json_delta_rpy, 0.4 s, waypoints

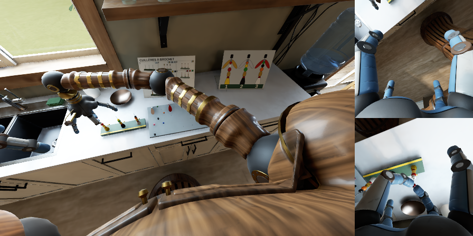R 602 322 148, 0 0 -100, 91 41 0, 6, tips 0 -13 162, 116 0 177, 0 12 162, -115 0 177. L 265 360 484, 0 0 -100, 15 -99 0, 195, tips 0 110 179, 110 0 179, 0 -110 179, -110 0 179. Base. Camera 102 -16 749, 52 -17 -84, -30 -95 0

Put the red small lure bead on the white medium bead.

{"right": {"position": {"x": -0.3, "y": 0.5, "z": -25.4}, "rotation": {"roll": -0.1, "pitch": 0.0, "yaw": 0.0}, "grip": 0.00, "thumb": {"thumb_x": 0.0, "thumb_y": 3.0, "thumb_z": -2.0}, "index": {"index_x": -0.1, "index_y": 0.0, "index_z": 0.1}, "middle": {"middle_x": 0.3, "middle_y": -4.7, "middle_z": -3.0}, "ring": {"ring_x": -0.1, "ring_y": 0.0, "ring_z": -0.1}}, "left": {"position": {"x": 0.0, "y": -0.2, "z": 0.0}, "ring": {"ring_x": -0.1, "ring_y": 0.0, "ring_z": 0.0}}}
